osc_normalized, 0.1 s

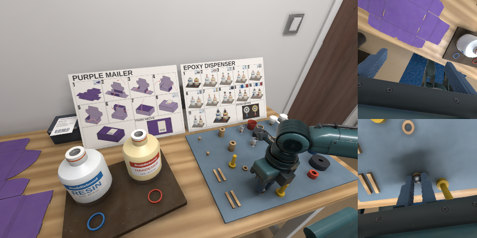R 285 -357 34, 1 0 -100, 2 -100 0, 15. L 412 442 423, 0 0 -100, 16 -99 0, 110. Base. Head -19 36. Camera 112 -28 489, 76 -26 -59, -32 -95 0

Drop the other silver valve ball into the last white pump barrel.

[0.006, 0.018, 0.075, 0.000, 0.000, 0.000, 0.78, 0.000, 0.000, 0.000, 0.000, 0.000, 0.000, -1.00, 0.000, 0.000, 0.000, 0.000, 0.000]
